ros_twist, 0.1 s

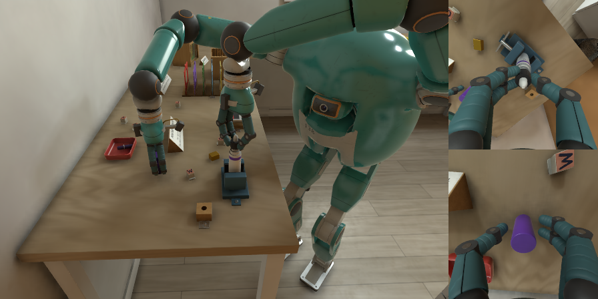R 588 -264 28, 0 0 -100, 49 87 0, 48, tips 0 -33 145, 12 32 146, -12 32 146. L 471 -73 142, 0 0 -100, 7 100 0, 14, tips 0 18 145, 12 -13 146, -12 -14 146. Base. Camera 868 296 501, -57 -59 -58, -72 69 0

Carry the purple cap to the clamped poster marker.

right_twist: {linear: {x: 0.000, y: 0.000, z: 0.000}, angular: {x: 0.00, y: 0.00, z: 0.00}}
right_gripper: {position: 0.048}
right_thumb: {thumb_x: 0.000, thumb_y: 0.000, thumb_z: 0.000}
right_index: {index_x: 0.000, index_y: 0.000, index_z: 0.000}
right_middle: {middle_x: 0.000, middle_y: 0.000, middle_z: 0.000}
left_twist: {linear: {x: 0.000, y: 0.000, z: 0.000}, angular: {x: 0.00, y: 0.00, z: 0.00}}
left_gripper: {position: 0.000}
left_thumb: {thumb_x: 0.000, thumb_y: 0.000, thumb_z: 0.000}
left_index: {index_x: 0.000, index_y: 0.000, index_z: 0.000}
left_middle: {middle_x: 0.000, middle_y: 0.000, middle_z: 0.000}
cmd_vel: {linear: {x: 0.000, y: 0.000}, angular: {z: 0.00}}
